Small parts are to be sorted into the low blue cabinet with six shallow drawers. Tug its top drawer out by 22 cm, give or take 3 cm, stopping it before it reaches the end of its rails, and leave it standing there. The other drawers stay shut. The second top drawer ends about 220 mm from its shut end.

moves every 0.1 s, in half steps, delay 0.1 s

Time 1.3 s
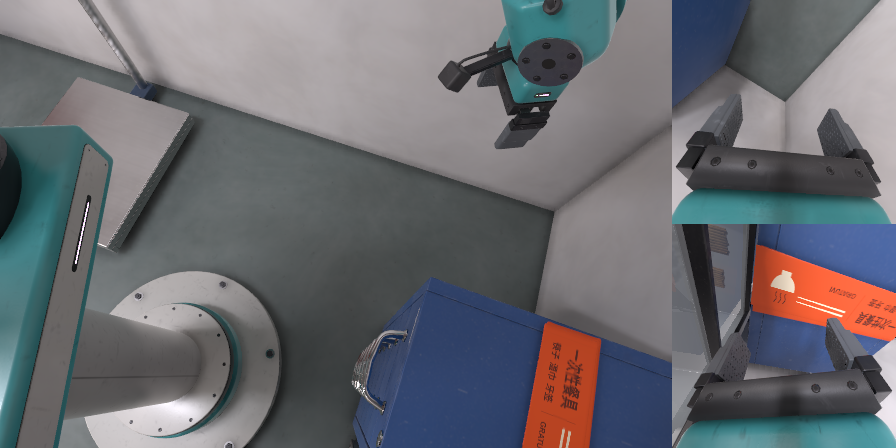C569 R568627209500600500490500599094 L556617335500600500490500600094

hold
L486506491496500499500
L464516477489500496500
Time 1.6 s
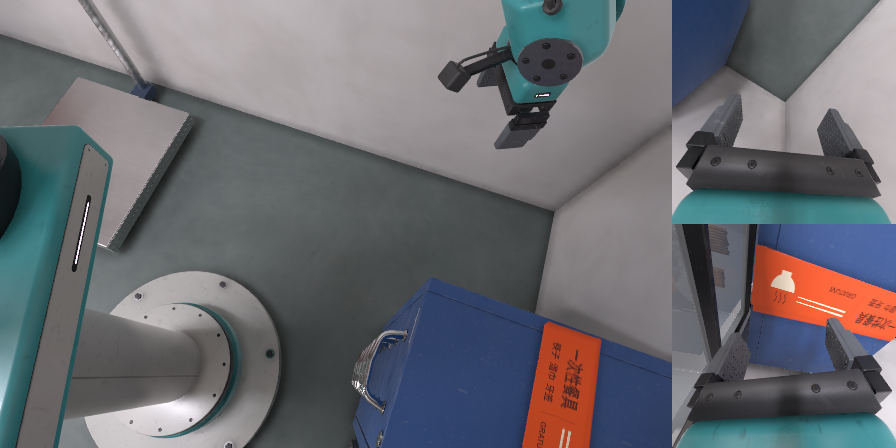C569 R568627209500600500490500599094 L555618334500600499490501600094

L440526462482498494500
L425532449478496493500
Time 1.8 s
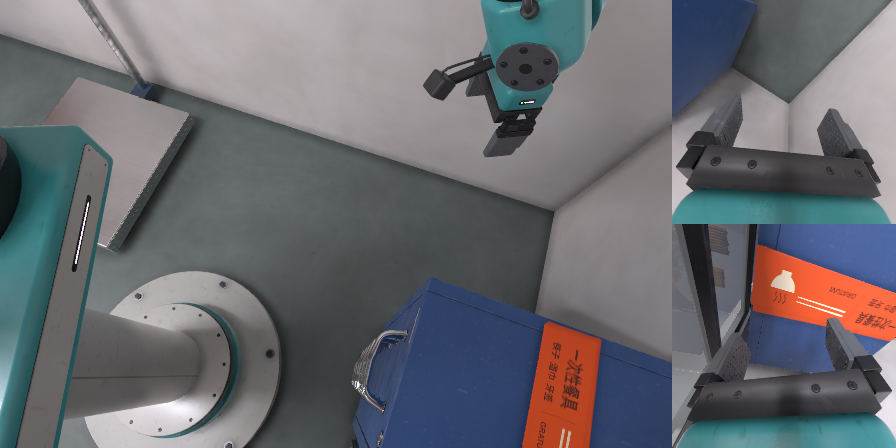C569 R568627209500600500490500599094 L548620330503600492490508599094

L416536443474496491500
L413538439470494492500
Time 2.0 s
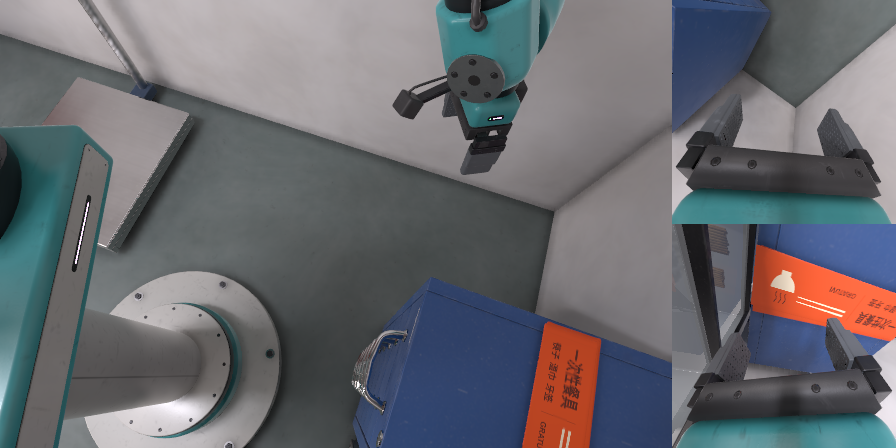C569 R568627209500600500490500600094 L539624323506598483489518598094

L413538439470490494500
L411540438468488495500
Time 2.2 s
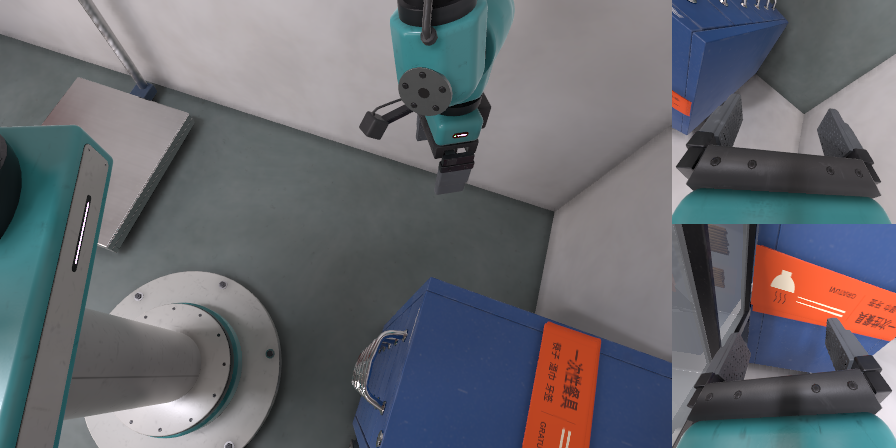C569 R568627209500600500490500599094 L530628317509596472486529595094

L414540437468486495500
L413540431467484497490
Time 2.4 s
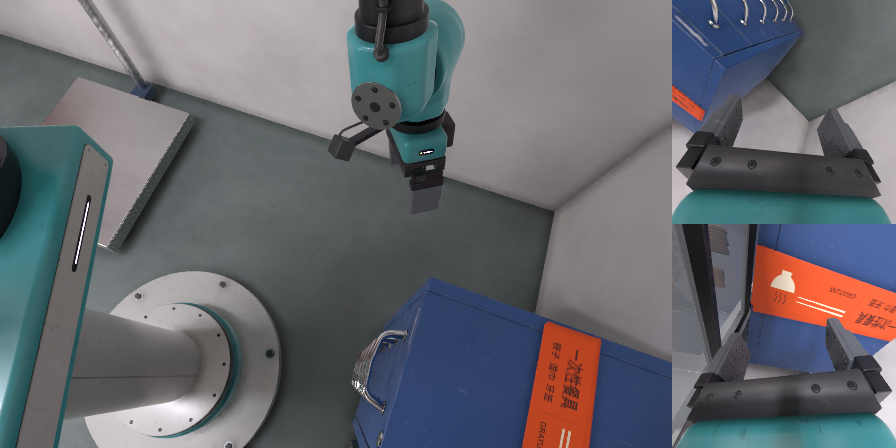C569 R568627209500600500490500599094 L521632310513592462482540590094

L422540433467482497500
L427538436465480499484
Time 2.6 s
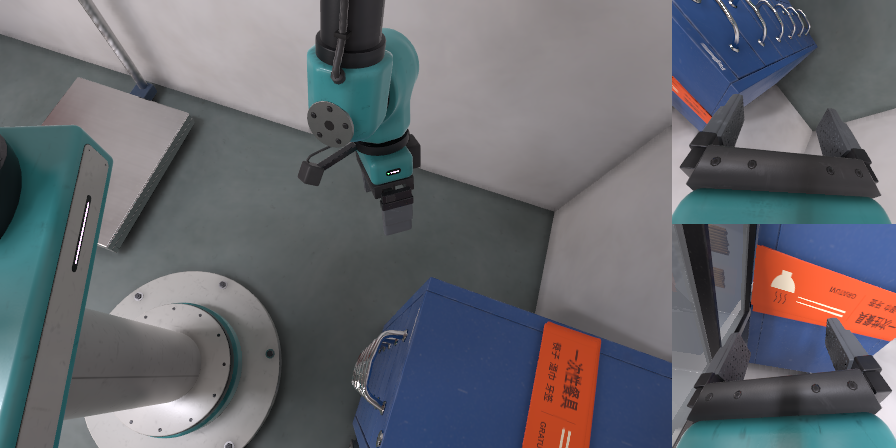C569 R568627209500600500490500599094 L513637303517586452477551583084

L435536438465478499500
L444534441467478499490
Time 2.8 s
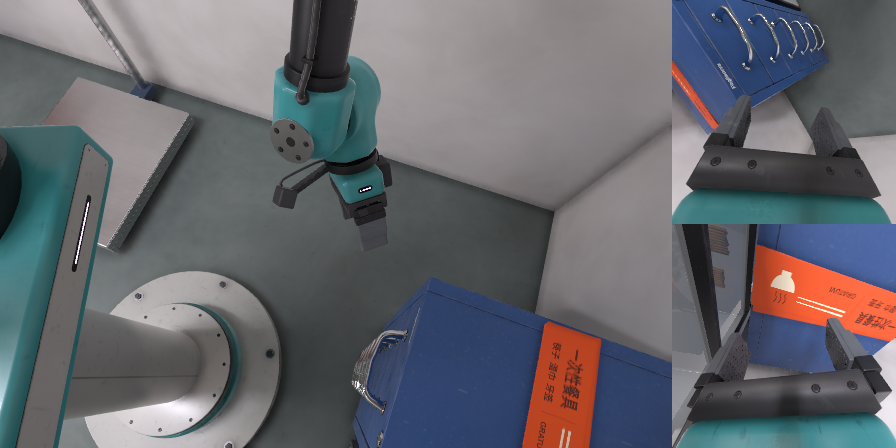C569 R568627209500600500490500599094 L505641296522579443470561573074

L452532441469478499500
L460532439469476497490
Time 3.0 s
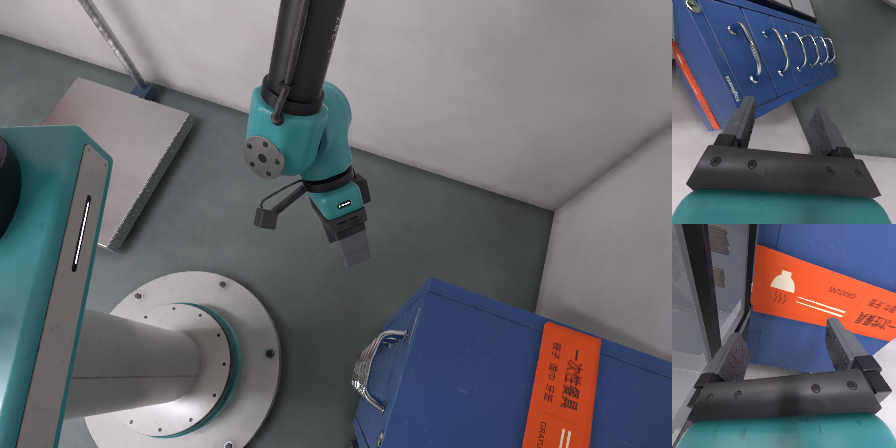C569 R568627209500600500490500599094 L500644289527572436465569563065

L469532441471476496500
L478530445472476496490
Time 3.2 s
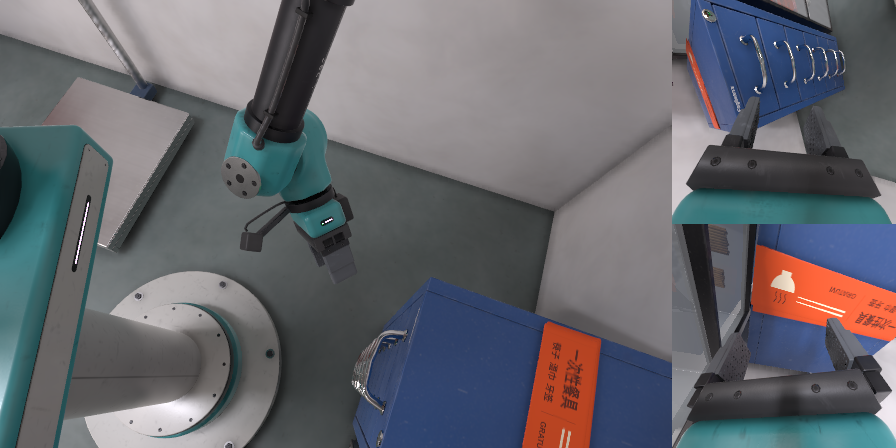C569 R568627209500600500490500599094 L497647283534565432460576552055

L488528445472474492500
L499526447471474490500
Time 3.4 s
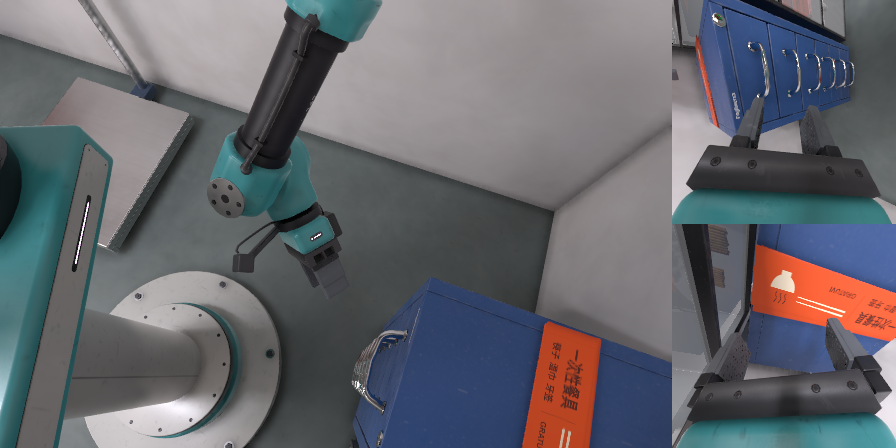C569 R568627209500600500490500599094 L495650277542556429458582540046

L509524449473476488500
L519520455478480484500
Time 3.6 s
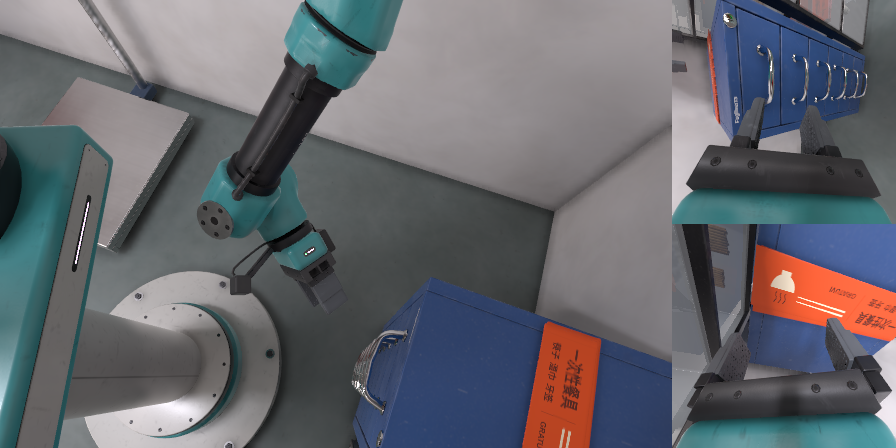C569 R568627209500600500490500599094 L496653272551547428459587527046

L521514465482482485500
L519510473485486487500
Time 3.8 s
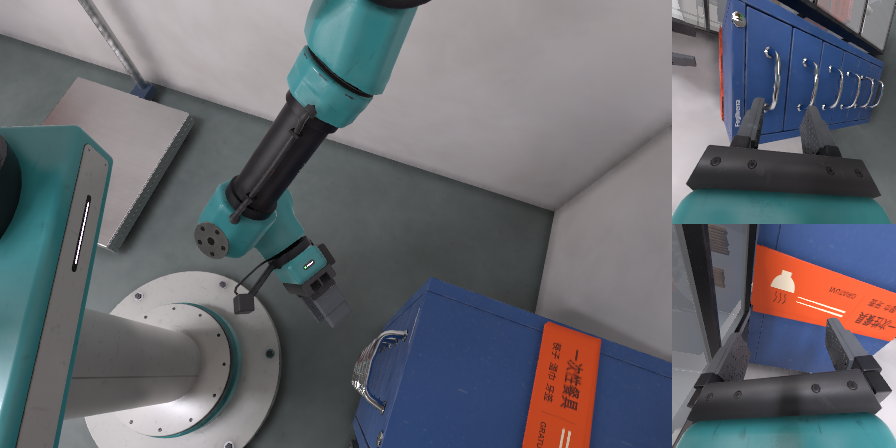C569 R568627209500600500490500599094 L498655267558539429462591518046

L513506485492492492500
hold
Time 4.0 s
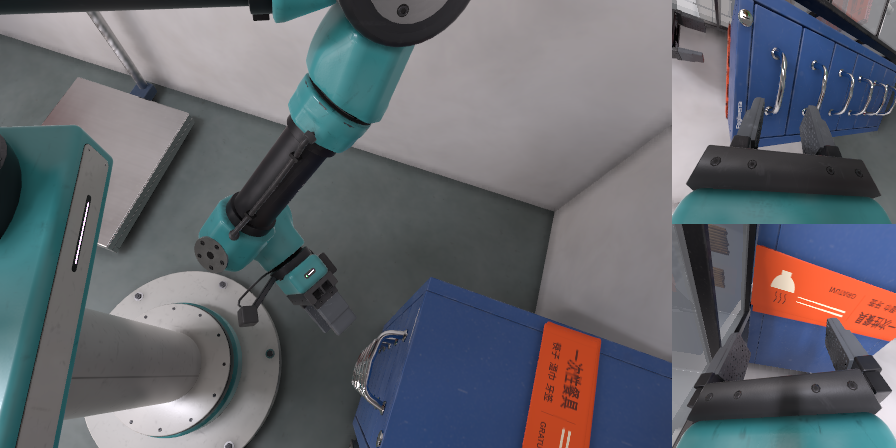C569 R568627209500600500490500599094 L500655266562534430465593514046

L500500498
hold
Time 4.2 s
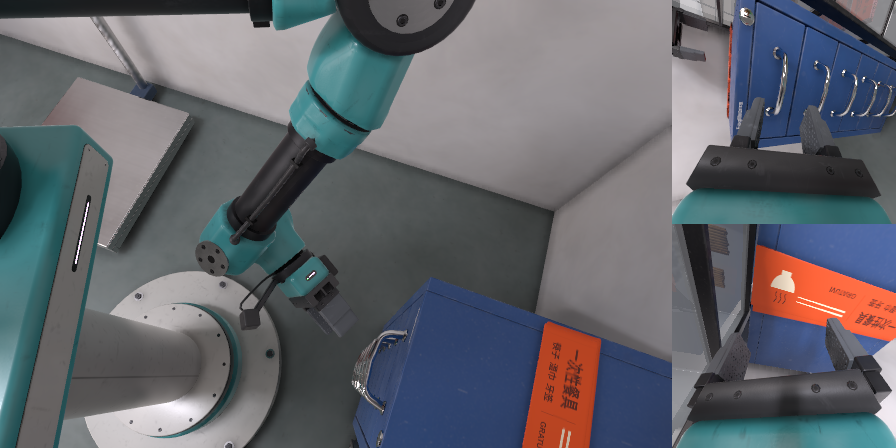C569 R568627209500600500490500599094 L500655265562534430465593514046

hold
L508504492
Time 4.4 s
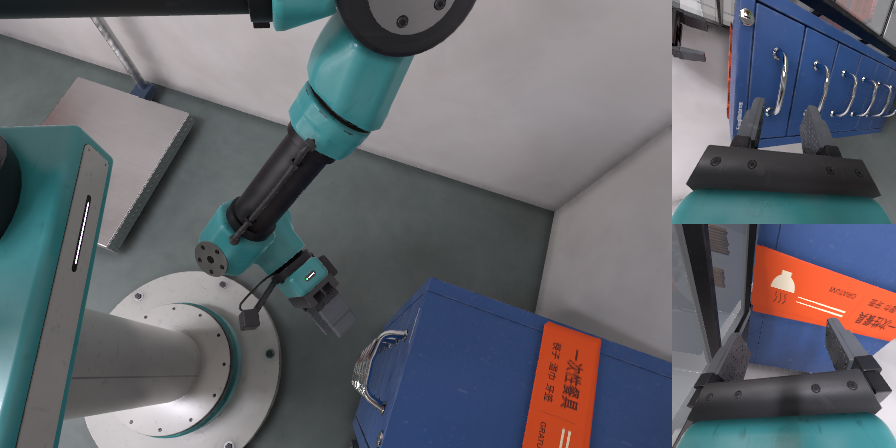C569 R568627209500600500490500599094 L500655265562534430465593514046

L518508478498500500500
L525512466
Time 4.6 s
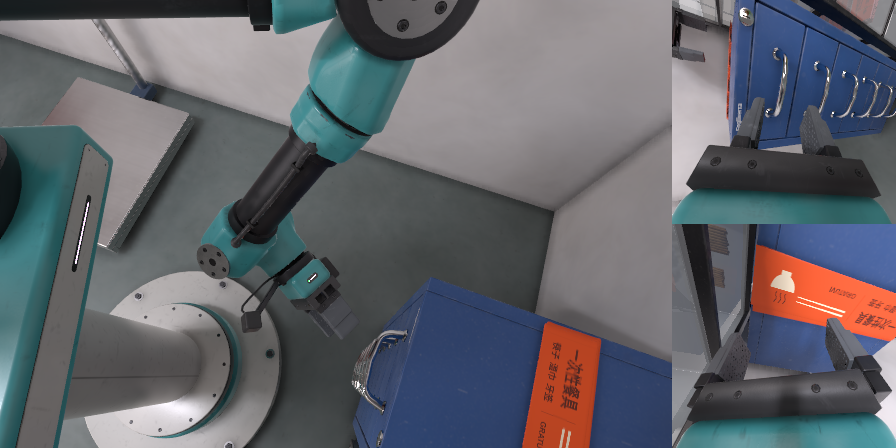C569 R568627209500600500490500599094 L502657262562534429465593513046

L532516458500502500500
L533518456
